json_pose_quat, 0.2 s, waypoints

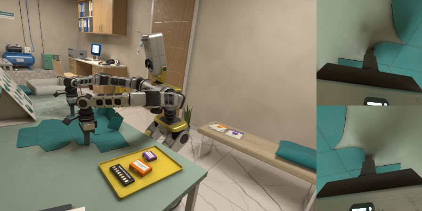R 565 -187 13, -1 0 -100, -2 -100 0, 0. L 572 205 14, 0 0 -100, -1 -100 0, 0. Base. Camera 748 975 476, -57 -76 -31, -82 57 10
{"right": {"position": [0.565, -0.187, 0.013], "rotation": [0.002, 1.000, -0.009, -0.003], "gripper": 0.000}, "left": {"position": [0.572, 0.205, 0.014], "rotation": [0.002, -1.000, 0.007, 0.001], "gripper": 0.000}, "base": [0.000, 0.000, 0.000]}

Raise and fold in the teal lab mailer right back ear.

{"right": {"position": [0.565, -0.181, 0.029], "rotation": [-0.001, 1.000, -0.007, -0.002]}, "left": {"position": [0.572, 0.199, 0.030], "rotation": [-0.001, -1.000, 0.008, -0.003]}}
